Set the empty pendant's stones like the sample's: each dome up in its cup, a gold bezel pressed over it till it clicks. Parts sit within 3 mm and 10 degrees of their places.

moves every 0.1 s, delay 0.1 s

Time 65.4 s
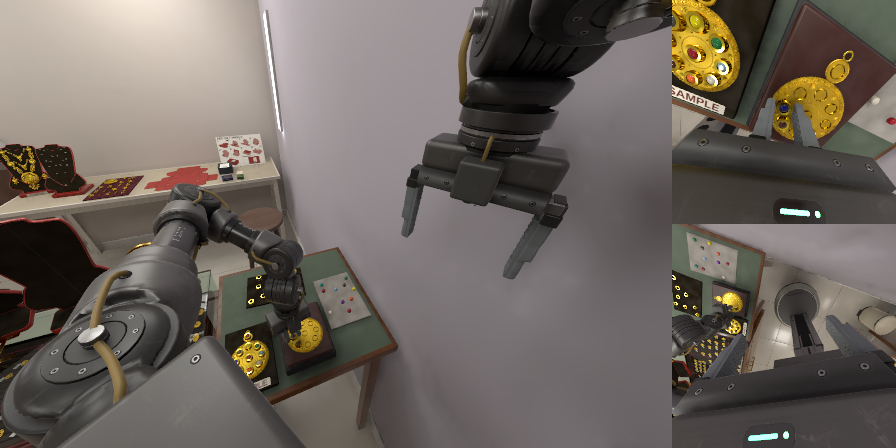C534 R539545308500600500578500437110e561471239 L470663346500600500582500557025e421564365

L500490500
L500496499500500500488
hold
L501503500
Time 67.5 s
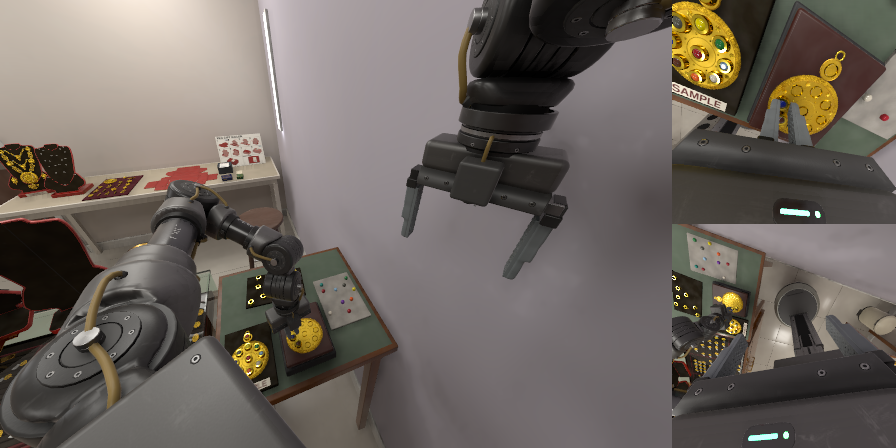C534 R539545307500600500578500437110e561471238 L471659346500600500582500557018e420561364

L522491535
L527497543e522493508
L529502547e528495509
L528505547e531498509
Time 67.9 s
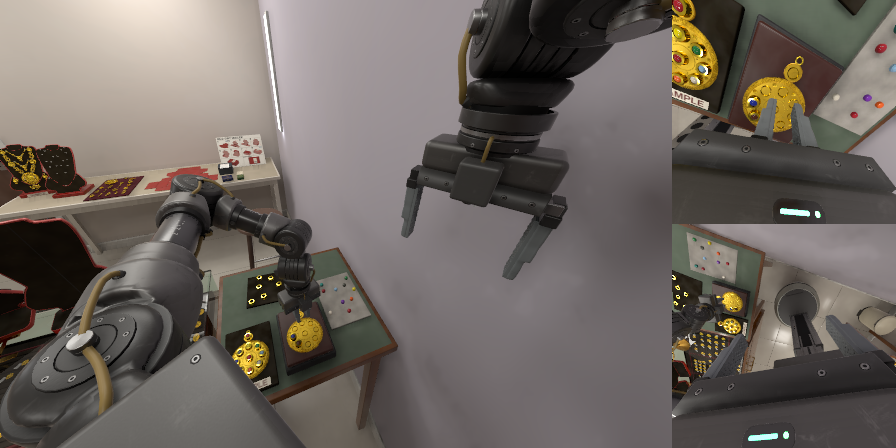C534 R539545308500600500578500437110e561471239 L479656359500600500582500557022e425558367

L528508545
L528509545
L527513544
L527517544
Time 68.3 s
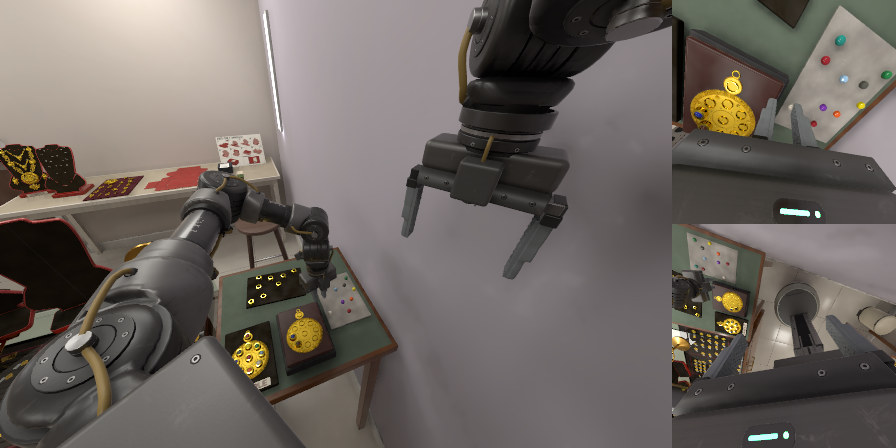C534 R539545308500600500578500437110e561471239 L490658379500600499582500557022e438559370

L524520540
L521522534
L515519524
L508514514
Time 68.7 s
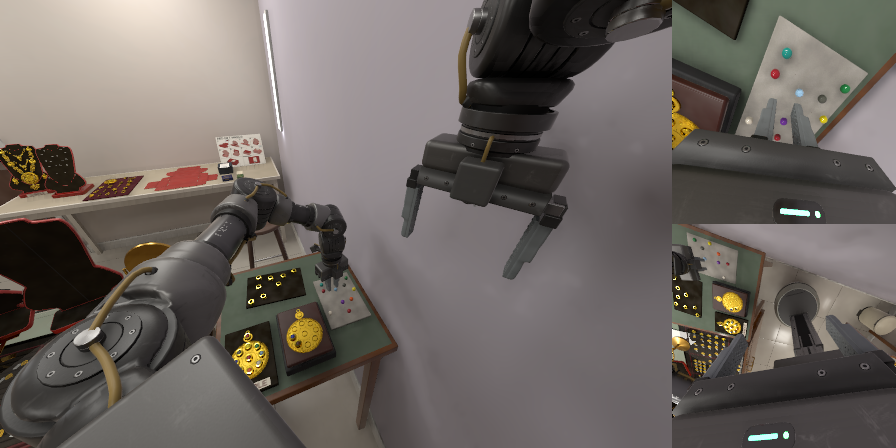C534 R539545308500600500578500437110e561471238 L501666395500600499582500557022e454564371

L503508506
hold
hold
hold
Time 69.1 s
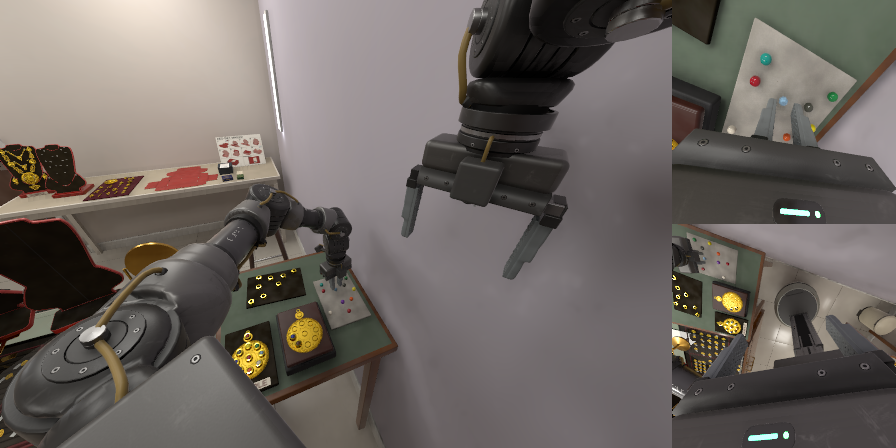C534 R539545308500600500578500437110e561471239 L503670399500600500582500557022e460567371

hold
L500506499
L499512499
L499512499
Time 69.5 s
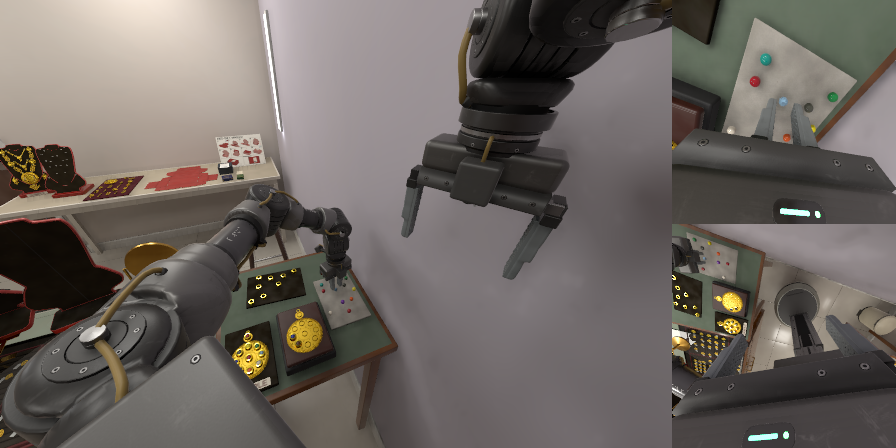C534 R539545308500600500578500437110e561471239 L503671399500600500582500557022e460568370

L500506500
L500502500
L500501500
L500500500500500501478
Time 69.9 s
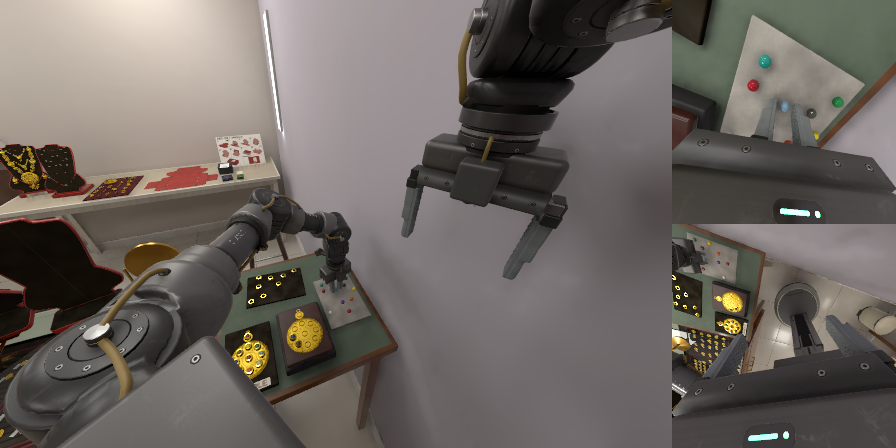C534 R539545308500600500578500437110e561471239 L503674399500600500582500557022e460570370

Le504497500
L500500500500500500500
L500500500
L500499500
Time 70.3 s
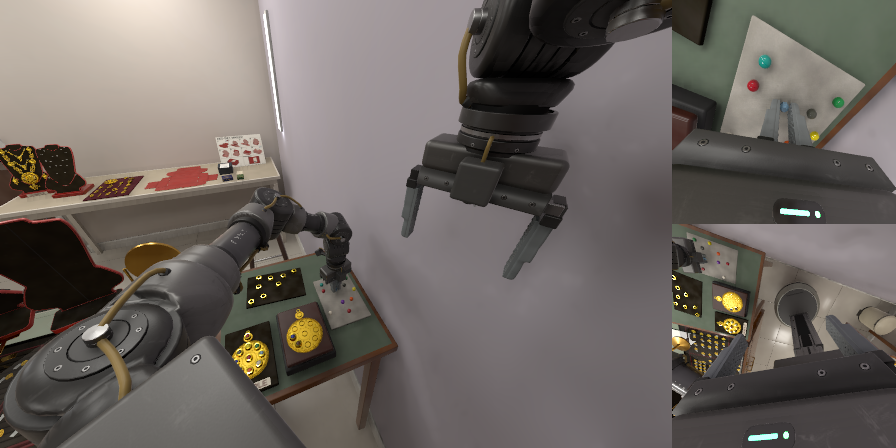C534 R539545308500600500578500437110e561471239 L503674399500600500582500557012e461569370

L500492500
L500484498
L497478490
L493476479
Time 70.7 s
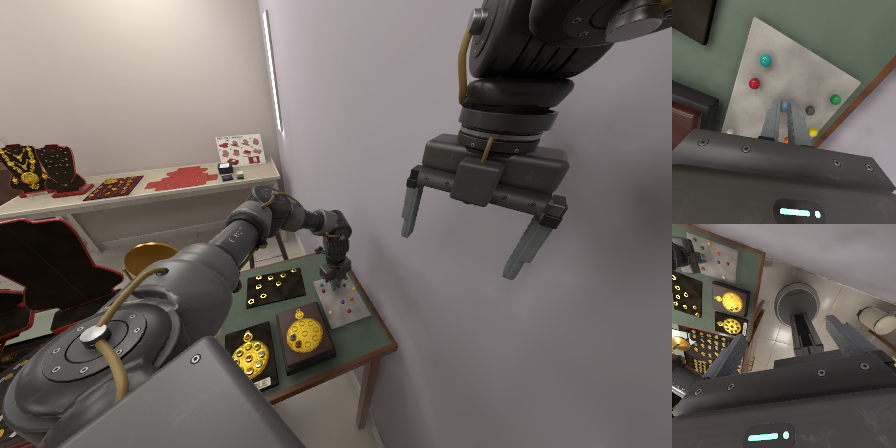C534 R539545308500600500578500437110e561471239 L503671399500600500582500557012e460567370

L489476468
L486478459
L484483453e472487499
L484486451
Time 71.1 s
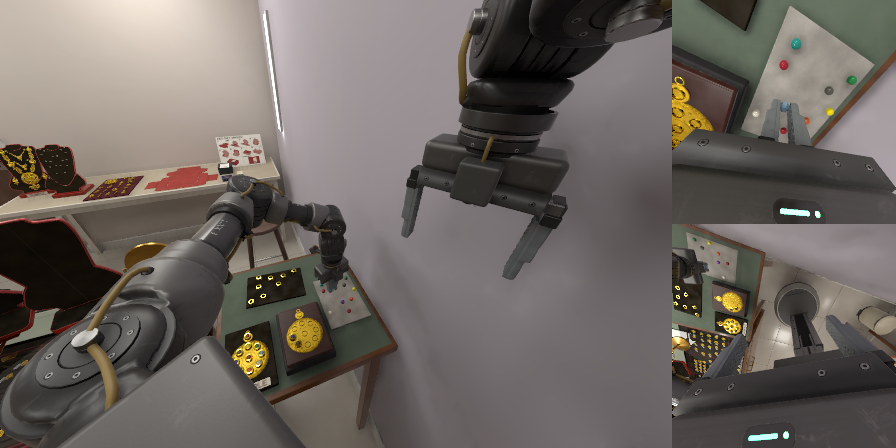C534 R539545308500600500578500437110e561471239 L499661387500600501582500557012e448561371

L484491450
L484495451
L484499452
L486502457
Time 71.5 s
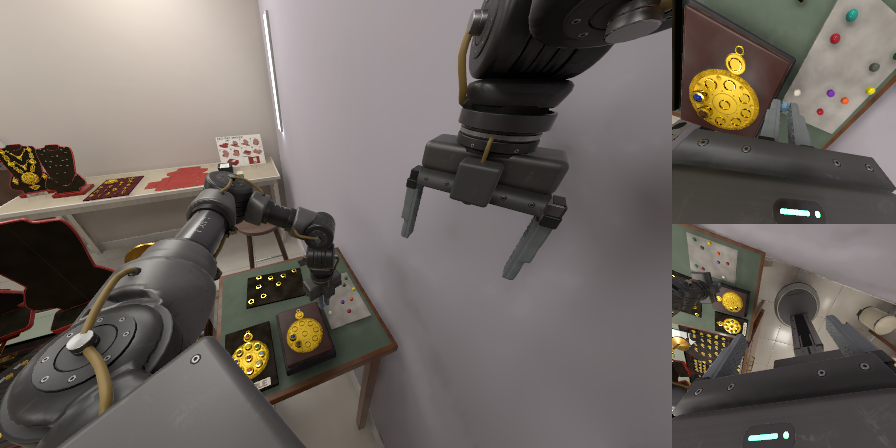C534 R539545308500600500578500437110e561471239 L492657367500600501582500557012e439559370

L490505469
L494507480
L498505490
hold
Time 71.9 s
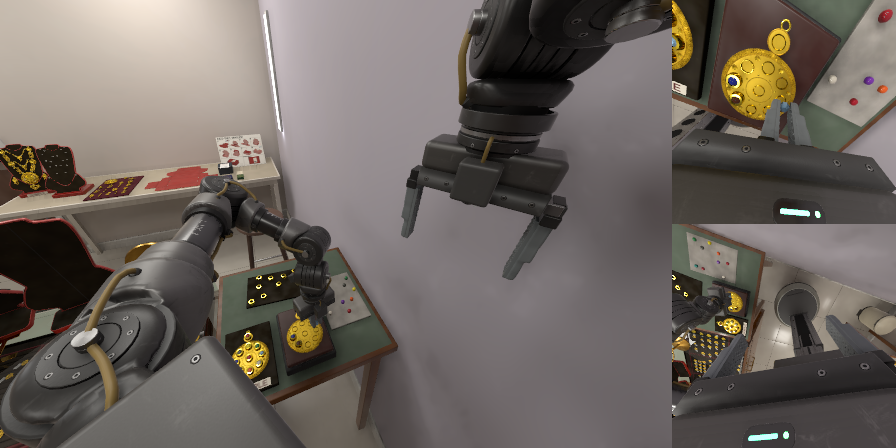C534 R539545308500600500578500437110e561471239 L487659353500600500582500557012e436561370

hold
hold
L499505500
L499511500
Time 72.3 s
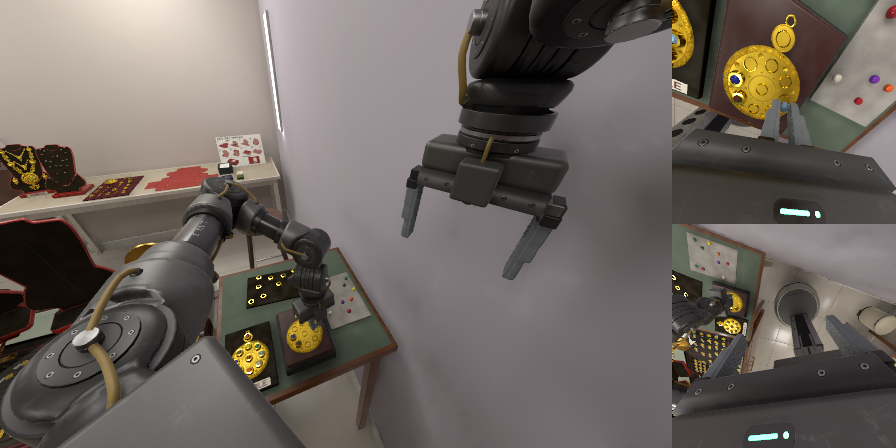C534 R539545308500600500578500437110e561471239 L487659352500600500582500557012e436562369

L500512500
L501508500
L501505500e503499501
L500503500500500500510e502497501
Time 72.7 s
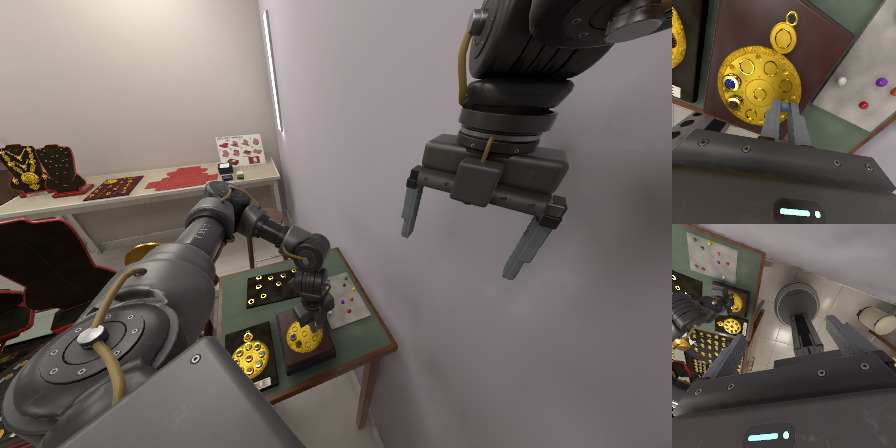C534 R539545308500600500578500437110e561471239 L487664352500600500582500557012e437564369

L500500500500500500506e501499500
hold
hold
hold
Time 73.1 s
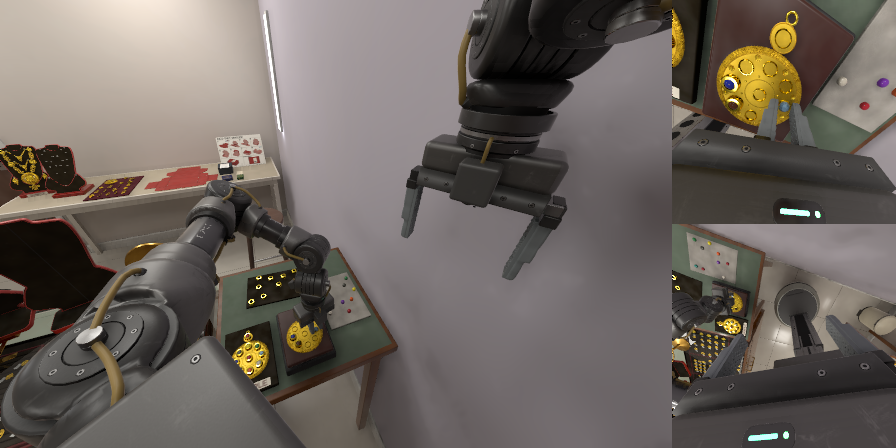C534 R539546308500600500578500437110e561471239 L487664352500600500582500557018e438564370

hold
L500494499
L498487501500500500511
L489484508
L477486516
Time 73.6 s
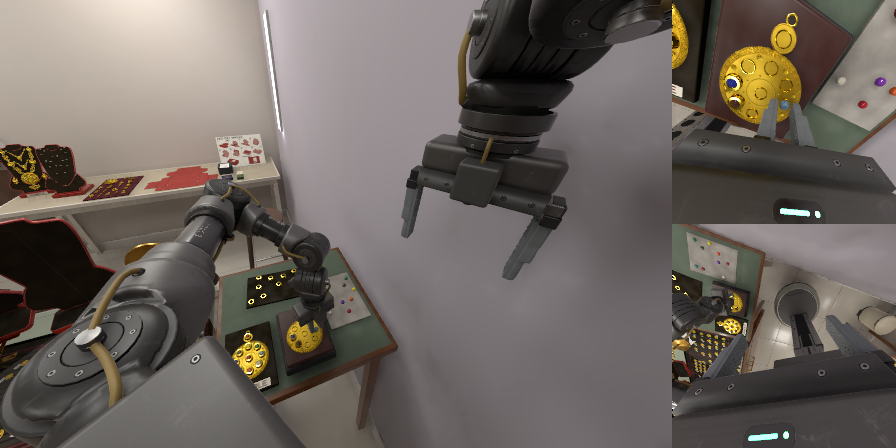C534 R539546308500600500578500437110e561471239 L487662352500600500582500557018e437563369

L465491525
L458496531
L455501532
L455504532
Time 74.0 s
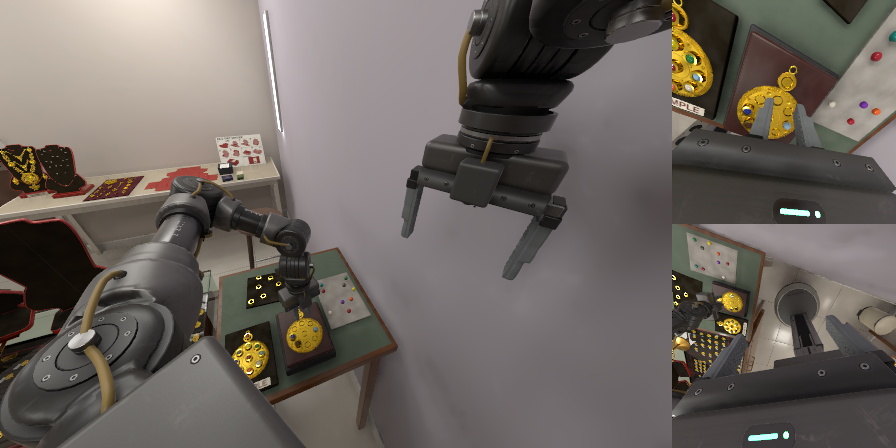C534 R539546308500600500578500437110e561472239 L474658362500600500582500557029e421559365

L455507532e468498484
L455509532
L456511532
L456514531
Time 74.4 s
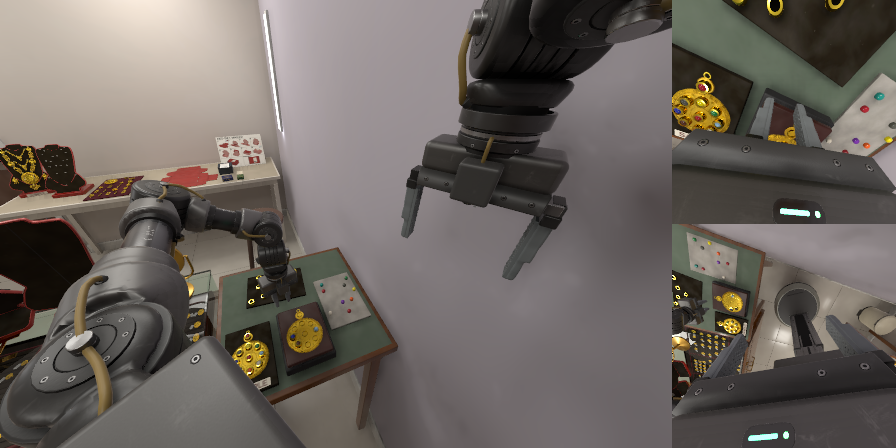C534 R539545308500600500578500437110e561471239 L456660376500600499582500557029e407559358

L460516529
L466517525
L475515518
L485512511
